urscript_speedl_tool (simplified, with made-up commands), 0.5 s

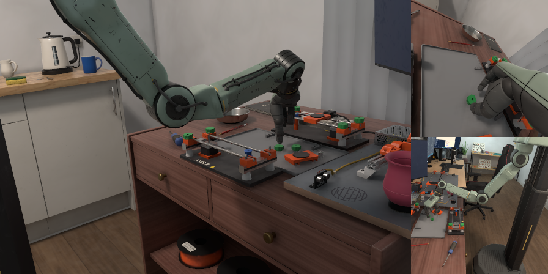R 211 358 1134, 0 100 0, 15 0 99, 23, tips 19 27 149, 20 85 150, 8 53 90, -13 48 80. Base. Camera 412, -2 30 96, 100 6 0

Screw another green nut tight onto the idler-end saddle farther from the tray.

speedl(in_tool([0.000, 0.001, 0.057, 0.00, 0.00, 0.00]), a=5)
rq_move(223)
set_thumb([0.001, 0.008, -0.001])
set_index([0.001, -0.010, -0.001])
set_middle([0.000, 0.000, -0.002])
set_ring([0.000, 0.000, -0.002])
set_base([0.000, 0.000, 0.000])
